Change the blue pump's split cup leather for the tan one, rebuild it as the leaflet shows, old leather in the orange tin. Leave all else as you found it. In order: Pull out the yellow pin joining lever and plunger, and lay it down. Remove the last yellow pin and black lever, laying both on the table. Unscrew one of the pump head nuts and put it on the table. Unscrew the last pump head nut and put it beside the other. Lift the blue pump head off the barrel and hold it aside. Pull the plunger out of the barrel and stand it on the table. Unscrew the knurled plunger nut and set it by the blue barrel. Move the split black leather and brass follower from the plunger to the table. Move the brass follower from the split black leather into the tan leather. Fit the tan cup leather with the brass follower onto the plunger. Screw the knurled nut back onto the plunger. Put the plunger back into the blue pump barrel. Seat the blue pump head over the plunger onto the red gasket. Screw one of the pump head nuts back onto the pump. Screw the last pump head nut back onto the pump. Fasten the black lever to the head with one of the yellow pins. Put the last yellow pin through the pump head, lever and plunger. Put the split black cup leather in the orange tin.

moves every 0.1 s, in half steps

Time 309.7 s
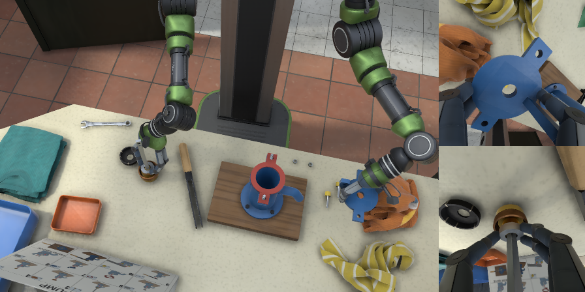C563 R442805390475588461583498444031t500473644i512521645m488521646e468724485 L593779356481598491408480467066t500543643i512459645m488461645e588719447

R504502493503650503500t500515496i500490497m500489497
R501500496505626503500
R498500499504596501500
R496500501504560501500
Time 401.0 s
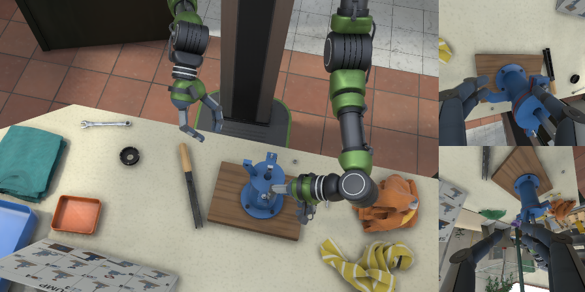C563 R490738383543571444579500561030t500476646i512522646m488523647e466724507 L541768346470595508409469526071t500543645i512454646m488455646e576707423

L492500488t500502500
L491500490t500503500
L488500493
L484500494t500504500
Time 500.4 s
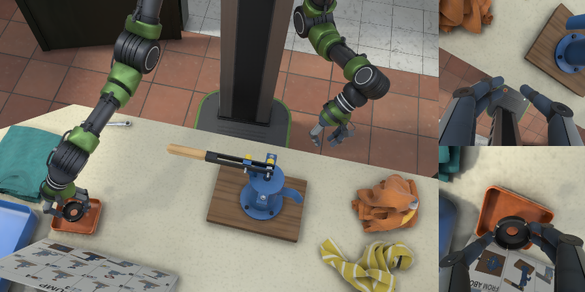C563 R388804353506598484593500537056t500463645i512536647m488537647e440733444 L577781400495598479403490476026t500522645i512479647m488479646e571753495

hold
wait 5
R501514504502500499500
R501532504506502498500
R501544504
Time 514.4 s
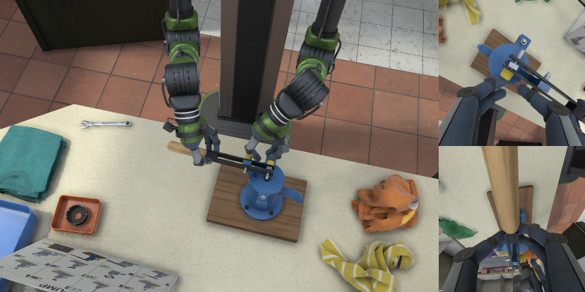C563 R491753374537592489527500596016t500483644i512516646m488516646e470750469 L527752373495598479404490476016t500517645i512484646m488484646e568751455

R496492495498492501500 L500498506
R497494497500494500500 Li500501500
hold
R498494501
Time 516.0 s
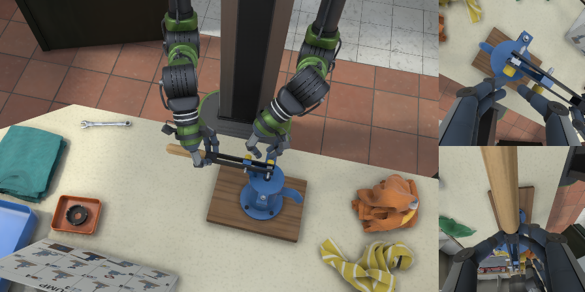C563 R491753373537592491524500597016t500483644i512516646m488516647e470750467 L528752376495598479404490476017t500517645i512483647m488484646e569752456

Rt500499500i500501500m500501500 L519500559t500504500i500497500m500496500
Rt500498500i500502500m500502500 L530500560t500512500i500488500m500488500
Rt500498500i500503500m500503500 L543500556t500516500i500484500m500484500
Rt500497500i500504500m500504500 L570502548
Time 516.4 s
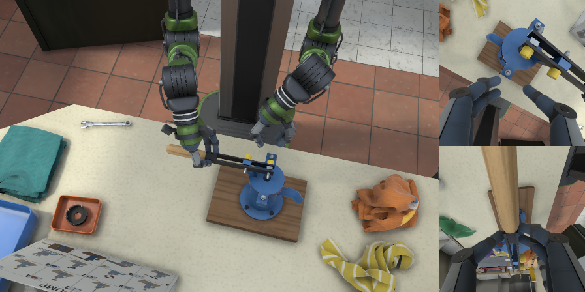C563 R491753373537592490524500597022t500480645i512519646m488519647e470750467 L533752385495598479404490476041t500530646i512472647m488472646e572754464

R501498502t500488500i500512500m500512500 L600504542
R495484504 L622504540
R489466505t500493501 L634504538
R480448510 L636504538
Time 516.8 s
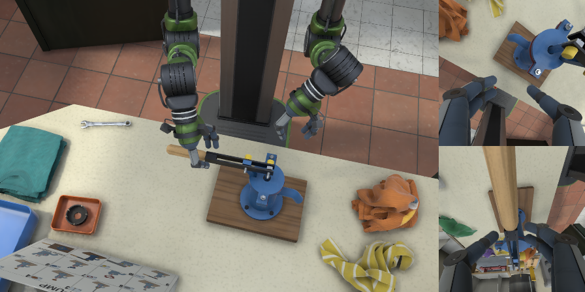C563 R490750374537592490524500597043t500469645i512529647m488529647e470749467 L551753391494598479404489476050t500534645i512467647m488467646e576755473

R475438515t500497500i500504500m500504499 L633506536
R469436530t500492500i500508500m500508500 L613504530
R463440546 L588504524
R455448569 L554502515
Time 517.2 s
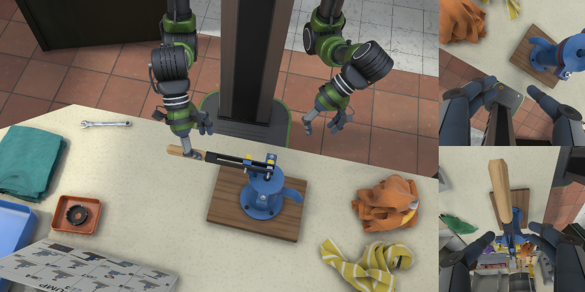C563 R485740378537592490524501597057t500462646i512536647m488536647e468748464 L568754395494598479404489476050t500534645i512467647m488467646e577755478

R450456587 L528500511
R456466586
R465474573i500501500 L503498503
R478484548
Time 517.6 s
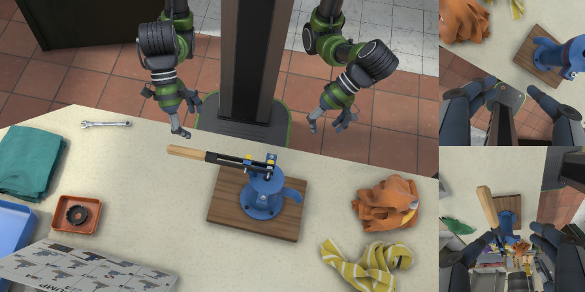C563 R478735390537592490524501597059t500461646i512537646m488537647e466750468 L571754396495598479404490476050t500534645i512467647m488467646e577755478

hold
hold
R499498504
hold
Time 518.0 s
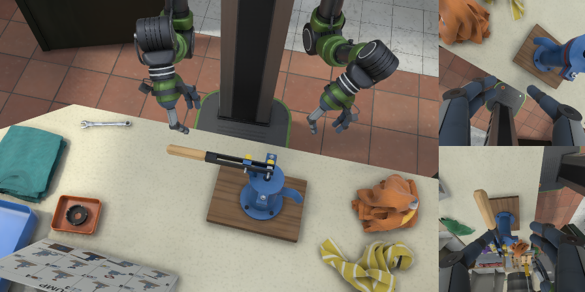C563 R478735392537592490524500597059t500461646i512538646m488537647e465750469 L571754396495598479404490476050t500534645i512467647m488467646e577755478

hold
hold
hold
hold
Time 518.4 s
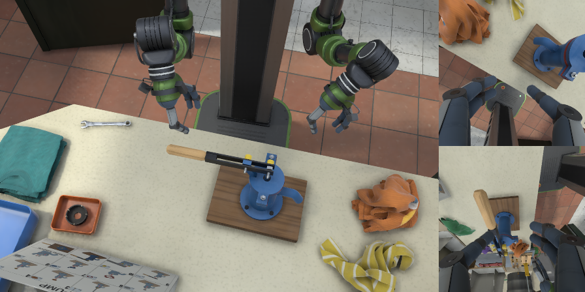C563 R477735392537592491524500597059t500461646i512538646m488537647e465750469 L571754396495598479404490476050t500534645i512467647m488467646e577755478

hold
hold
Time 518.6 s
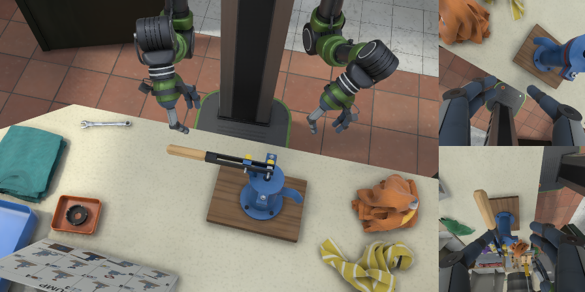C563 R477735392537592491524500597059t500461646i512538646m488537647e465750469 L571754396495598479404490476050t500534645i512467647m488467646e577755478

hold
hold
hold
hold
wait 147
done
